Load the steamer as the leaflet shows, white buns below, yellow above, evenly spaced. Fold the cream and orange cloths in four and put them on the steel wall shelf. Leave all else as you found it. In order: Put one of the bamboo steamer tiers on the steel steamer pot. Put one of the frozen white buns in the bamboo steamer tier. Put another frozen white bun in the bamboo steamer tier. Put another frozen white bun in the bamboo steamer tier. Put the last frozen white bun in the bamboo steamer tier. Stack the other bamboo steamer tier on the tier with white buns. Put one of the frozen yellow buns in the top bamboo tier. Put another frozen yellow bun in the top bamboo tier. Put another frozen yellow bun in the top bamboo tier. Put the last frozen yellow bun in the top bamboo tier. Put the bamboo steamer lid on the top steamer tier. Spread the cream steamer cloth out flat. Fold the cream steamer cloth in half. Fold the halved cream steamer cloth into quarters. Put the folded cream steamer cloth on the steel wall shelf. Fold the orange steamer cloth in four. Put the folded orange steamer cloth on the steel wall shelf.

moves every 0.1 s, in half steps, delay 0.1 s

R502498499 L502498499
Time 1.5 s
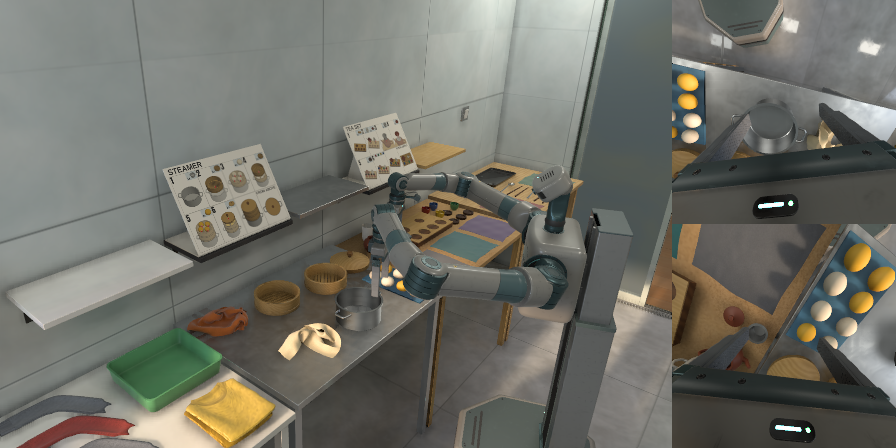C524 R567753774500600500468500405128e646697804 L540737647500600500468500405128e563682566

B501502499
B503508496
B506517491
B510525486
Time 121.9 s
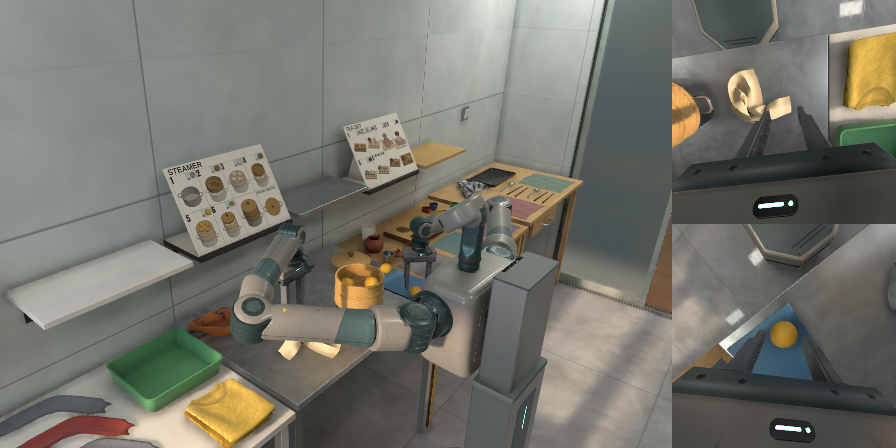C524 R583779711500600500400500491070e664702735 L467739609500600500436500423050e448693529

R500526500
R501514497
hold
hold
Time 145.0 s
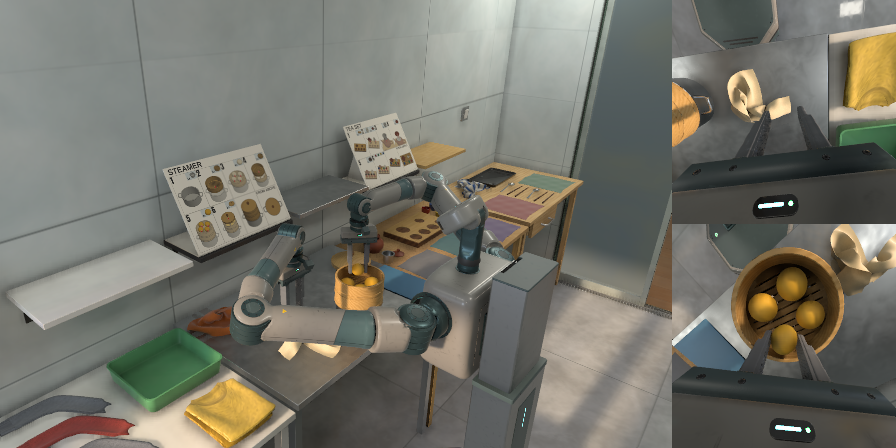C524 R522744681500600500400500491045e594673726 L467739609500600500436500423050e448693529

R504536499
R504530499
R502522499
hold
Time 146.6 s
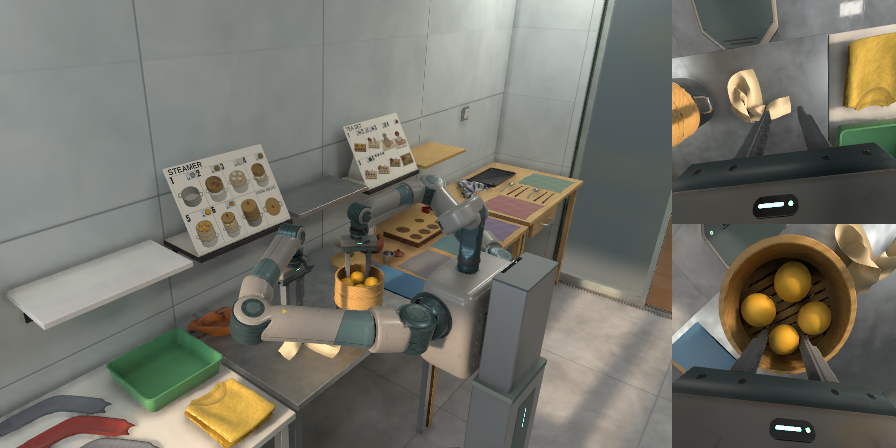C524 R522750681500600500400500492059e593676727 L467739609500600500436500423050e448693529

R503442501
R502436499
R504438499
R502448499
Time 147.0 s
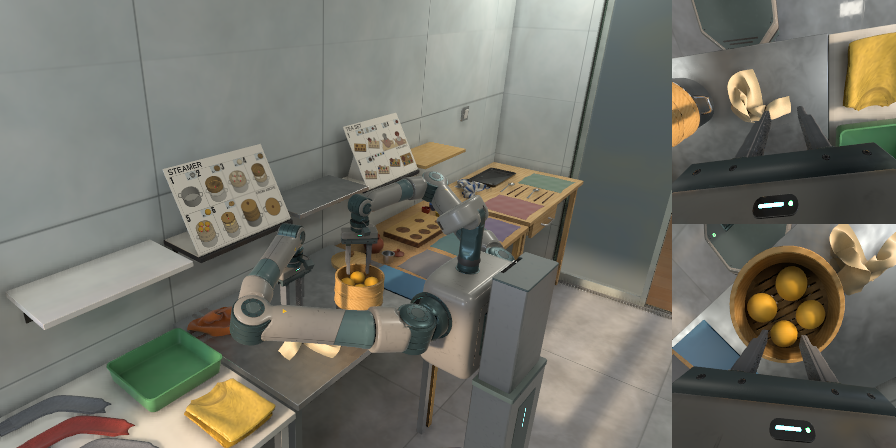C524 R522741681500600500400500492059e594672726 L467739609500600500436500423050e448693529

R502462499
R502478499
hold
hold
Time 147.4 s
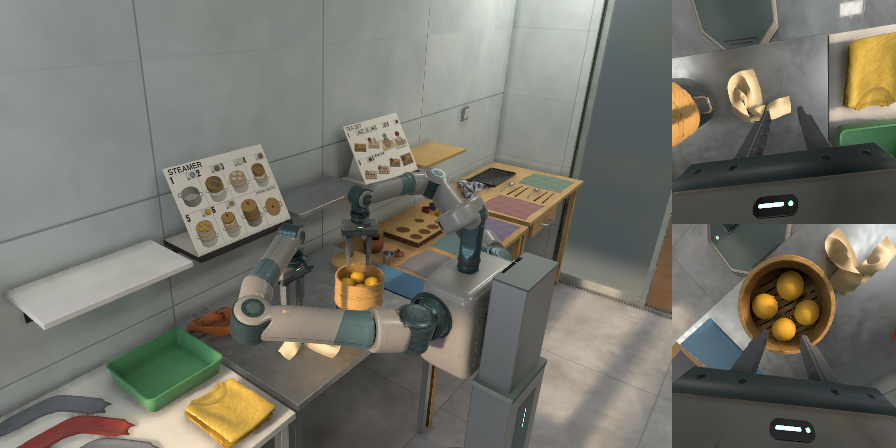C524 R522734681500600500400500492059e595669724 L467739609500600500436500423050e448693529

hold
R515490514500500500497
R527484533503498501496
R537484564505494503500e552500519
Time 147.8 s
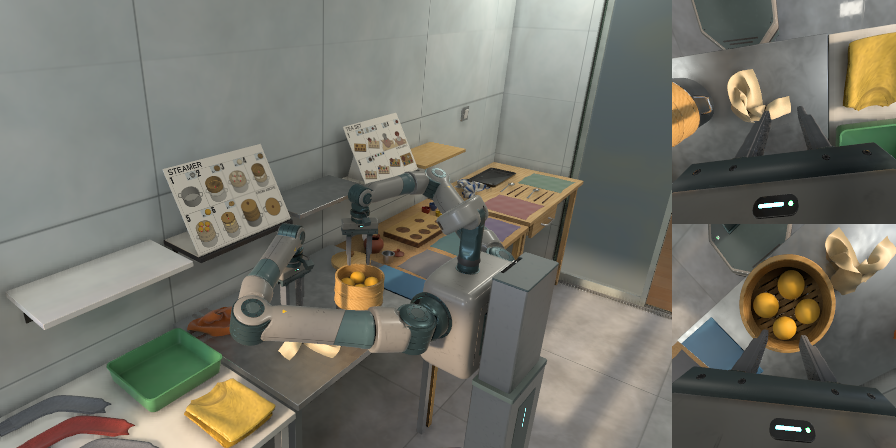C524 R522733682500600500400500492055e595668724 L466739609500600500436500423050e448693529

R538490587509486503500
R535500604516482503500
R529508611520478504500
R525512614523476505500
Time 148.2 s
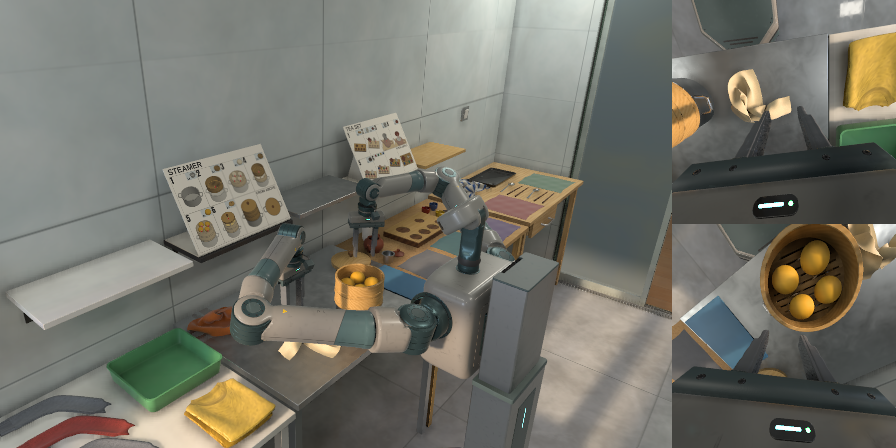C524 R529732700497600508402498482055e608670729 L467739609500600500436500423050e448693529

R524514614521474506500
R524514614521474506500e559522519
R524514614523476505500
R517514614523476505500
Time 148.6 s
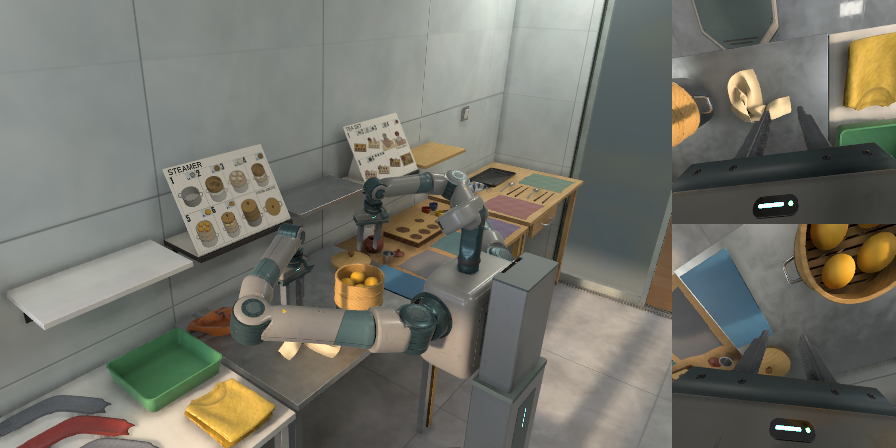C524 R532735717492598517405498468055e617673733 L467739609500600500436500423050e448693529

R508518613521476506500
R498528612518480505500
R488534609514484506500
R479538605513486507500
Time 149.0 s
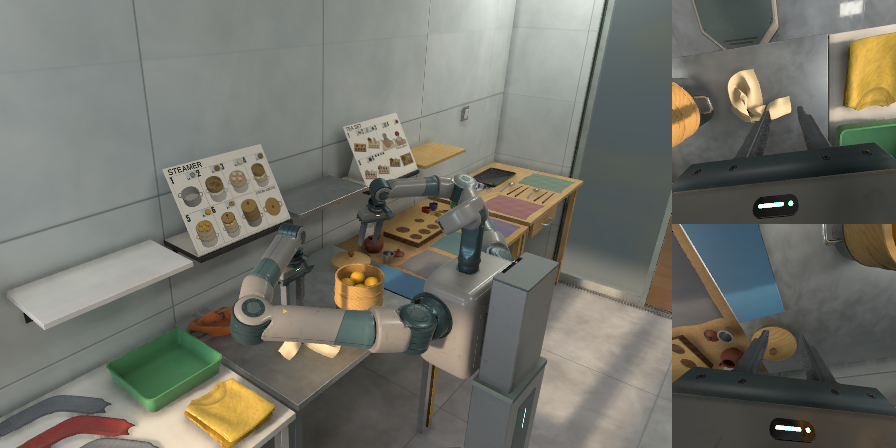C524 R533739737486595527410500455055e626678735 L467739609500600500436500423050e448693529

R474538603511486507500e505532509
R471540599511486507500
R471542599511486507500
R469550596511488507500
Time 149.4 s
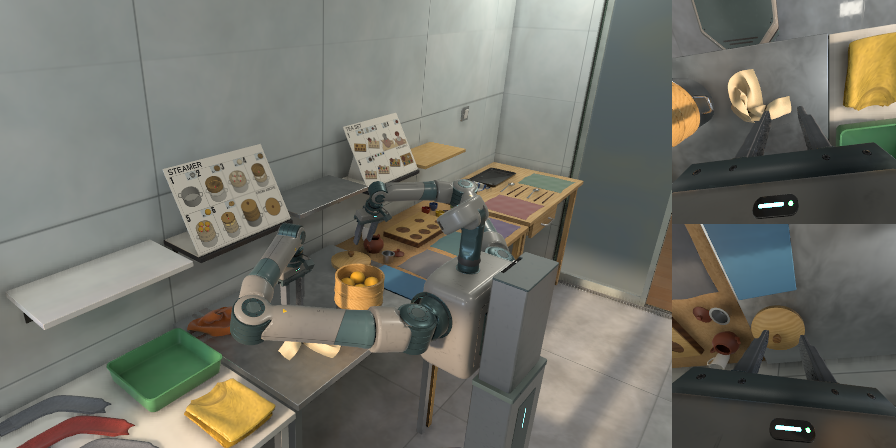C524 R529746755481593531415500448055e627684737 L467739609500600500436500423050e448693529

R469556587511488507500
R472562570
R476564550e476536503
R481558531e475528502
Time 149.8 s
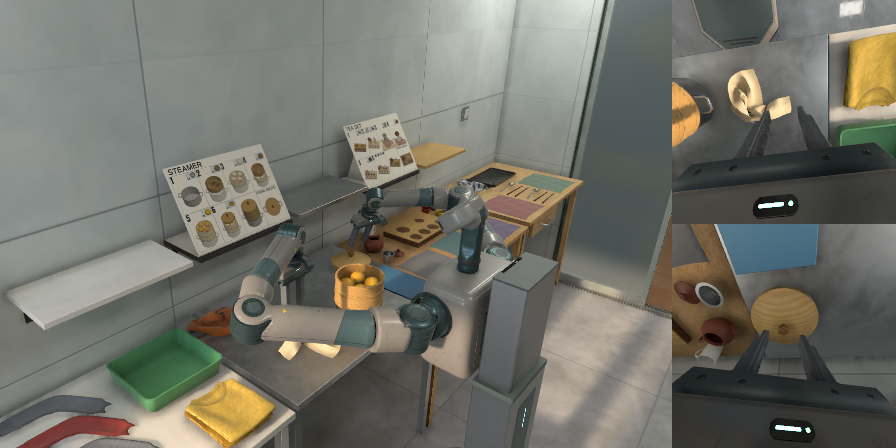C524 R524757770476591534418500442055e625692738 L467739609500600500436500423050e448693529

R485546519e477522501
R492528509
hold
hold
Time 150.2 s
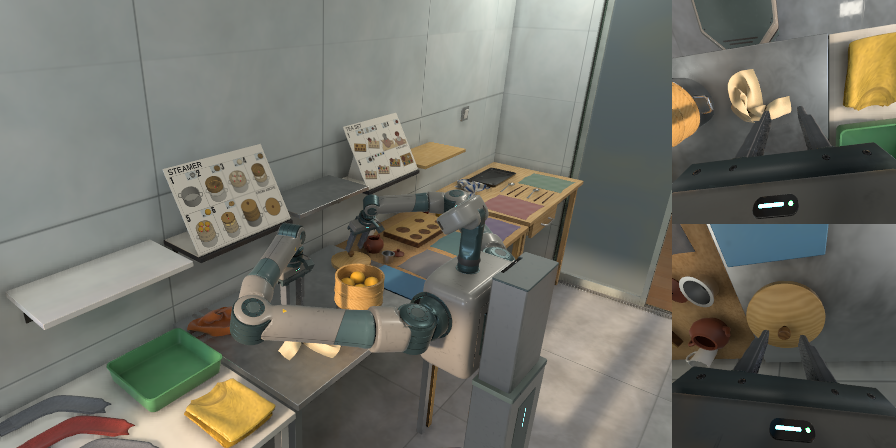C524 R521764774476591534418500442055e622696739 L467739609500600500436500423050e448693529

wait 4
R499498498
hold
hold
R498506501
R497514503
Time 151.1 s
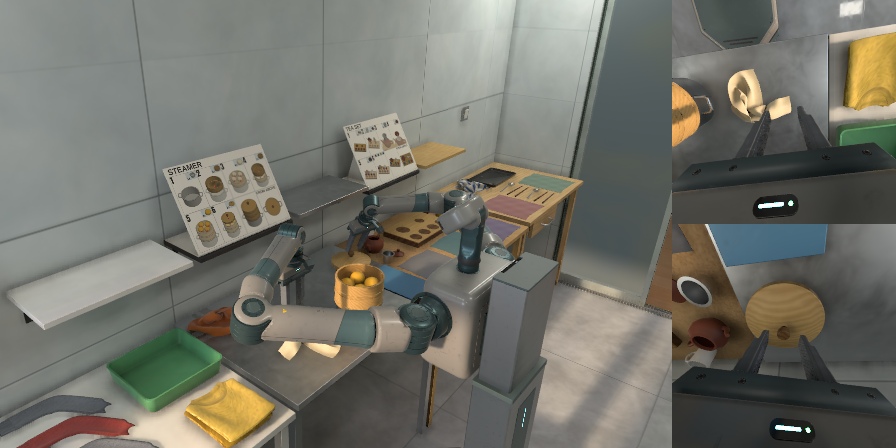C524 R521764774476591535418500442055e622696739 L467739609500600500436500423050e448693529

R494524508
R491530511
R490534514
R489536512
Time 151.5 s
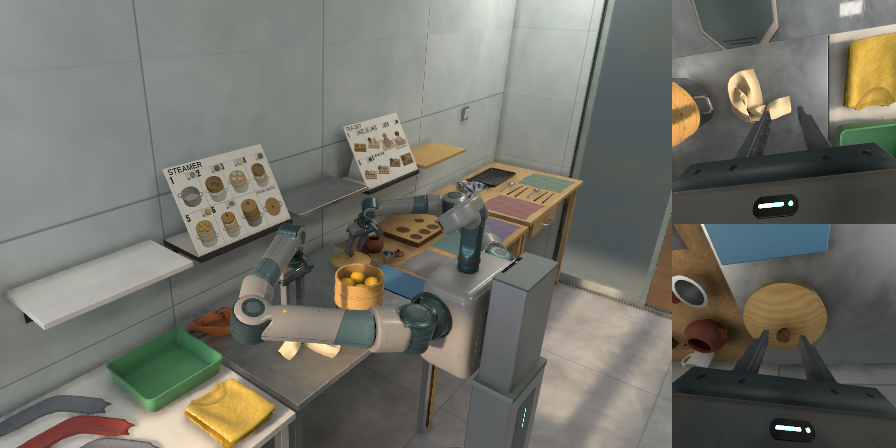C524 R520768775476591534418500442055e620698739 L467739609500600500436500423050e448693529

R492528509
R496520508
hold
hold
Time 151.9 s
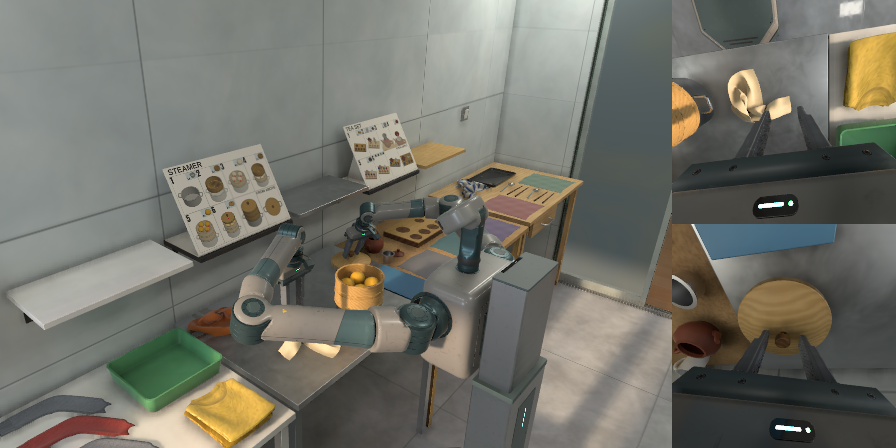C524 R518774777476591534418500442055e618701739 L467739609500600500436500423050e448693529

hold
hold
R502500499502500499460
R502500499502500499460
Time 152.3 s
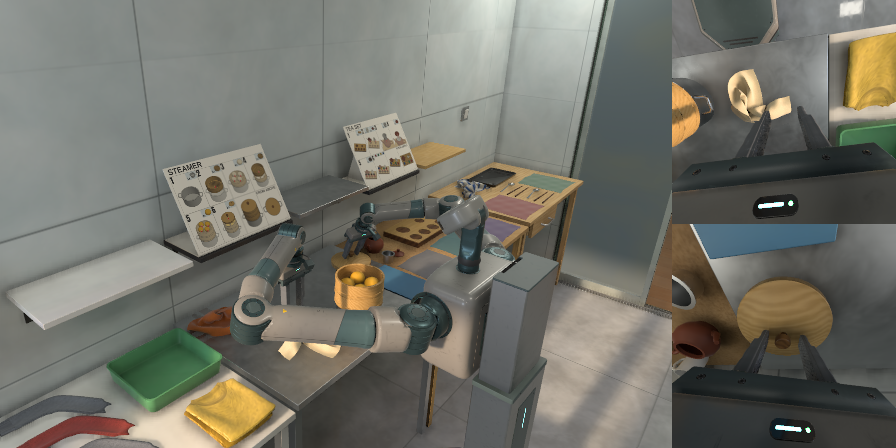C524 R518774778475591534418500442055e618701739 L467739609500600500436500423050e448693529

R502502499502500499460
R502502499500500500474
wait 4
R507484496
R513464489499500498500e504478499
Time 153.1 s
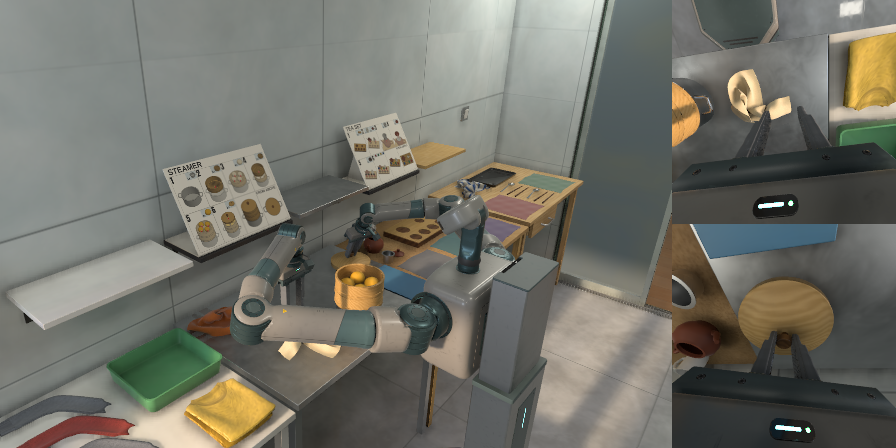C524 R518774777476590535418500442026e618701739 L467739609500600500436500423050e448693529

R519436479e512464498
R525416465e520456498
R525410454e522456497
R525410448
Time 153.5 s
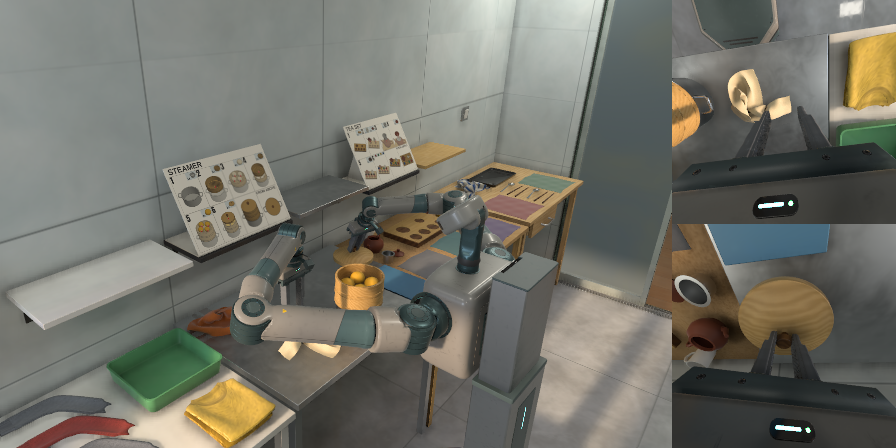C524 R521764774476591535418500442026e621696739 L467739609500600500436500423050e448693529

R524414444
R523416440
R522416438
R522416438
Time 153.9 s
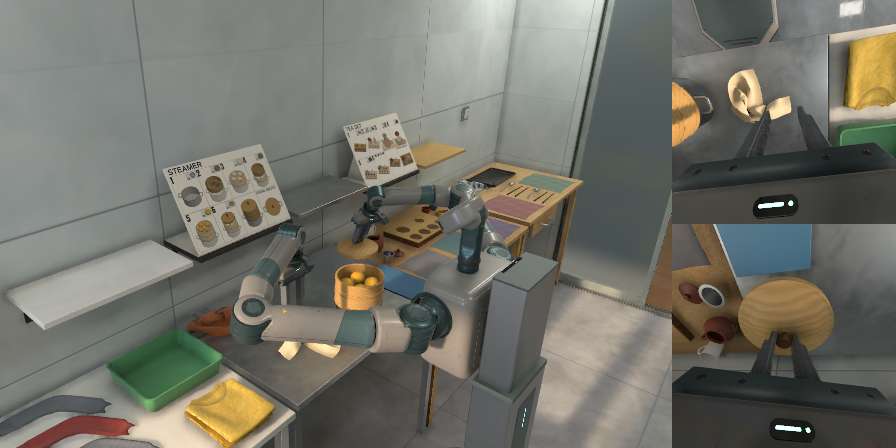C524 R525749764476590535418500442026e626689738 L467739609500600500436500423050e448693529

R525416440e512456490
R525416440
R525416440
R522416438
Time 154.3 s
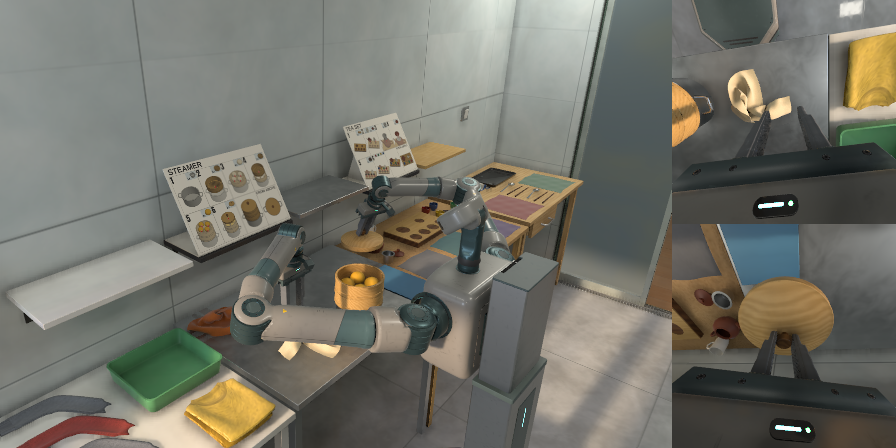C524 R530733752476591535418501442026e631680736 L467739609500600500436500423050e448693529

R519420433
R516428426
R508444418e487458485
R500460408
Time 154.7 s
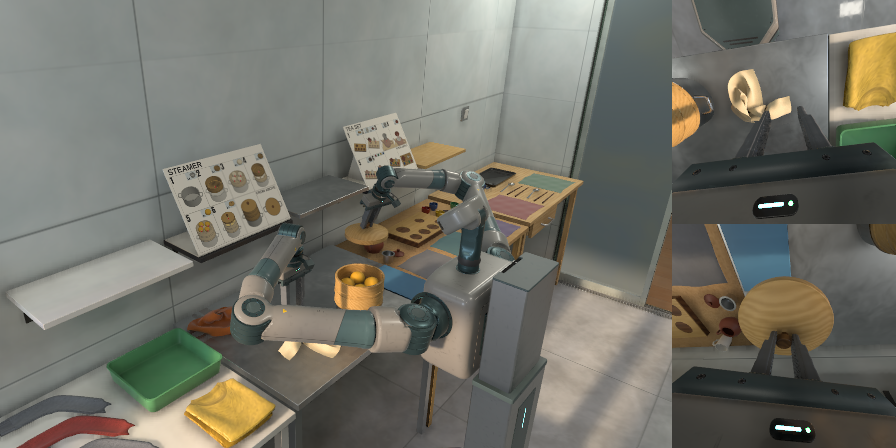C524 R532722742476591535418500442026e631675734 L467739609500600500436500423050e448693529

R492478402
R486490397
R483496399
R483498399498500501500e446472481
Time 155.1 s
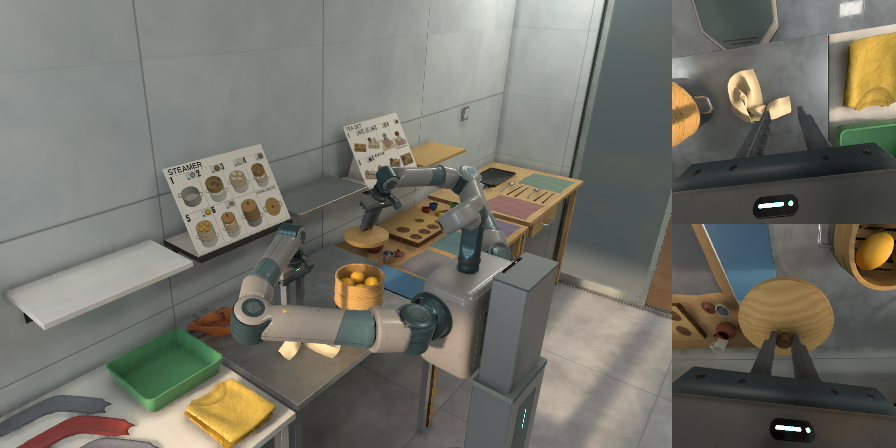C524 R530718725476590535418501443026e627668732 L467739609500600500436500423050e448693529

R483498399e445468478
R485498398
R485498398
R485498398
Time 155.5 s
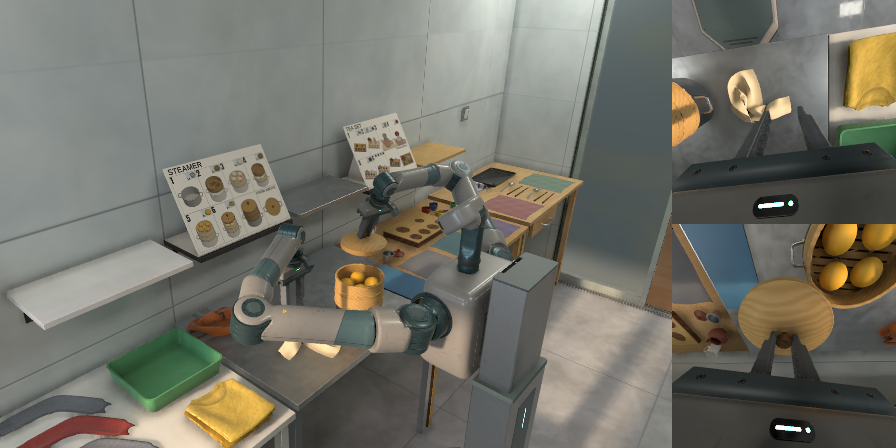C524 R527718708476591535418500443026e617663728 L467739609500600500436500423050e448693529

R483498399
R483498399
R485502398
R488506401e432470457
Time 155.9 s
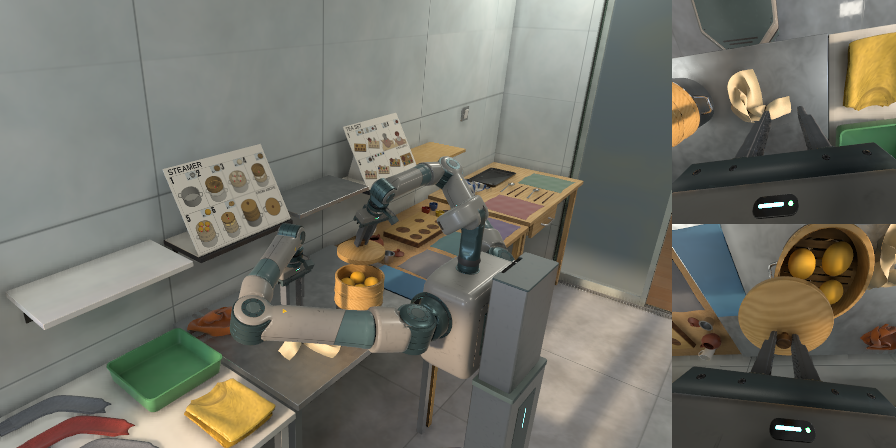C524 R524718690476591535418500443026e606658723 L467739609500600500436500423050e448693529

R492512408
R498518421
R502520439
R503520455
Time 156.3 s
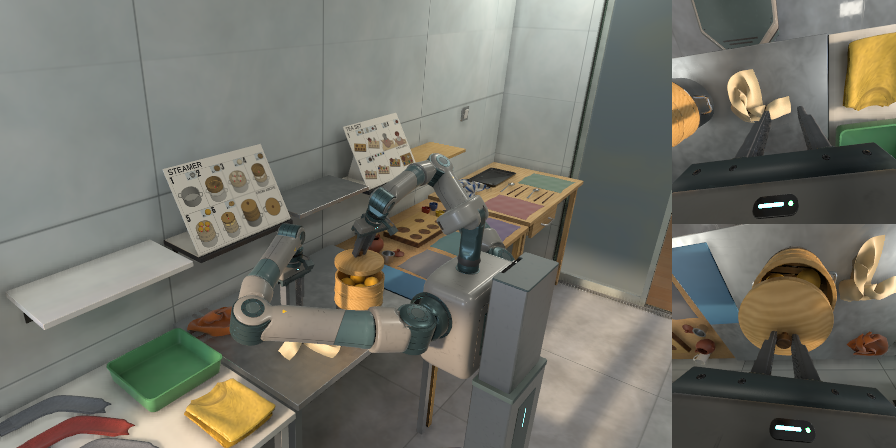C524 R522721674476591535418500443026e594653715 L467739609500600500436500423050e448693529

R504512473
hold
hold
hold
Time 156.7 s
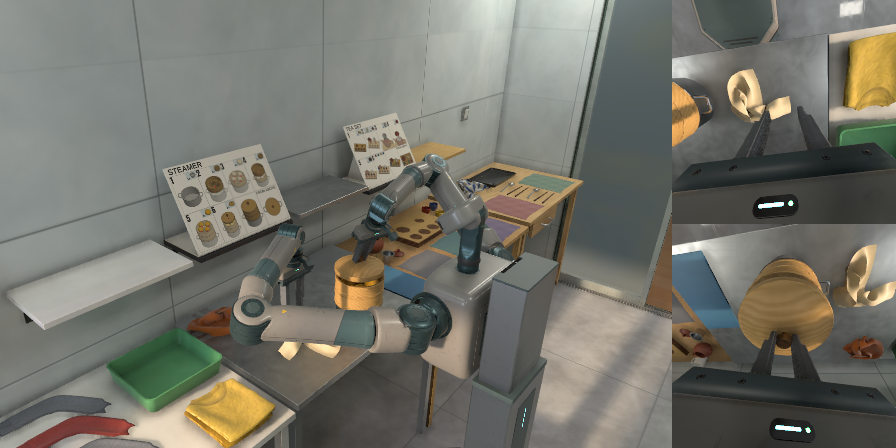C524 R522723670476591534418500443026e590652713 L467739609500600500436500423050e448693529

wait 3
R503498501
hold
hold
R504500501
R505502503
R505506503
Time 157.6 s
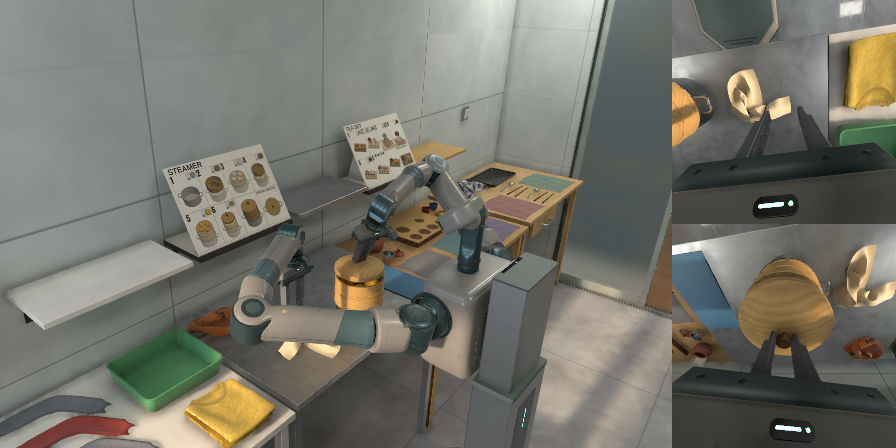C524 R522723670476591534418500443026e590652713 L467739609500600500436500423050e448693529

R505508503
R504508501
R504508501
R504508499
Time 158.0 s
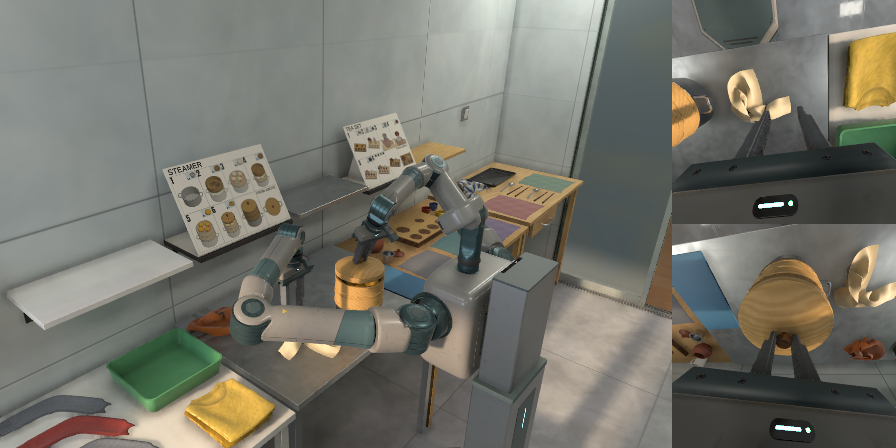C524 R522725670476591534418500443026e590653713 L467739609500600500436500423050e448693529

R504508499
R504508499
R504508501
R503508501
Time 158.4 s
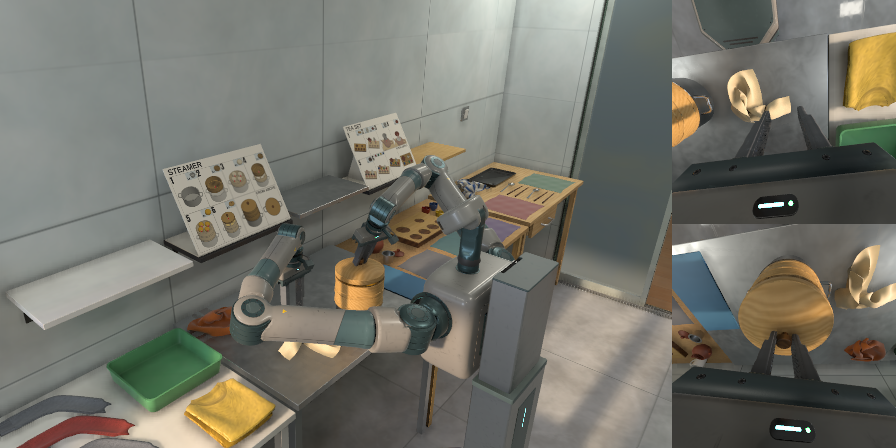C524 R522727670476591534418500443026e589654714 L467739609500600500436500423050e448693529

R503508501
R502508499
R504508499
R504508499
